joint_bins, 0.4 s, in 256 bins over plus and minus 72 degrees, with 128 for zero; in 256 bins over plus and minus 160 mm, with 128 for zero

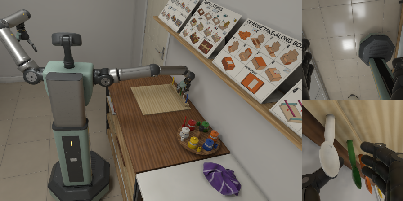R joints 3 104 -50 35 -38 64 -12, 270 -906 90, 44 1 -90, 20 97 11, 27, tips 0 -23 145, 23 21 147, 0 21 147, -23 21 147. L joints -18 147 21 87 -84 53 -159, 490 412 319, 0 0 -100, 0 -100 0, 126, tips 0 76 145, 23 -74 147, 0 -74 147, -23 -74 147. Torso joints 684. Base. Camera -1278 -278 1104, 79 -18 -58, -14 -98 12

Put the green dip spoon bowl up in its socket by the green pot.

125 127 130 128 131 127 130 25 128 133 128 128 123 128 128 123 128 128 123 128 128 128 128 128 128 128 128 255 128 128 128 128 128 128 128 128 128 128 128 128 128 128 128 128
